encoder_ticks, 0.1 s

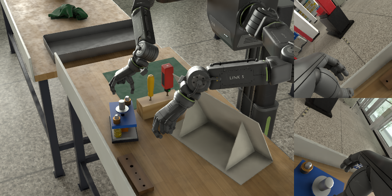R joints 93 5 -117 87 56 -75 115, 551 26 189, 1 0 -100, 94 -34 1, 59, tips 12 3 105, 20 75 105, 6 75 105, -8 33 55, -18 33 50. L joints 113 82 -119 101 74 -50 31, 525 449 296, 0 0 -100, -100 -10 0, 24, tips 13 -21 105, 20 -58 106, 5 -58 105, -9 -34 55, -19 -34 49. Torso joints 896. Base. Camera 873 1370 1093, -25 -79 -56, -95 31 -1
3105,2099,713,3035,2689,1198,3357,59,12,3,105,20,75,105,6,75,105,-8,33,55,-18,33,50,3337,2979,691,3193,2887,1479,2402,24,13,-21,105,20,-58,106,5,-58,105,-9,-34,55,-19,-34,49,896,0,0,2048

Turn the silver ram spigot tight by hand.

3189,2171,698,3186,2693,1244,3306,59,13,3,104,20,75,105,6,76,105,-8,33,56,-18,32,49,3342,2978,680,3194,2885,1484,2405,24,12,-21,105,20,-58,106,5,-58,105,-9,-34,55,-18,-34,48,898,0,0,2048
